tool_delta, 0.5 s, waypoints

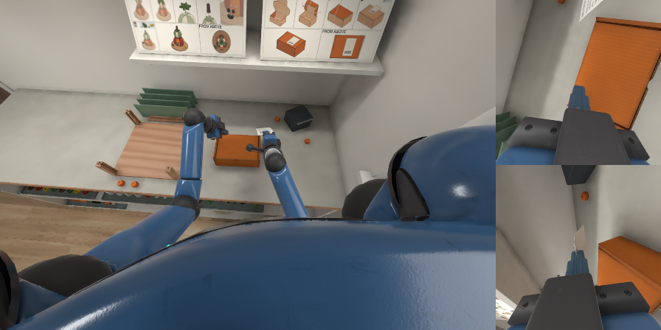R 84 627 479, -7 41 91, 5 91 -41, 0. L -112 648 503, 36 85 39, 10 38 -92, 0. Base. Camera 786, 0 89 45, 100 0 0

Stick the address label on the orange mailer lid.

R379520462508514508501 L500500500500500500501 B500500500
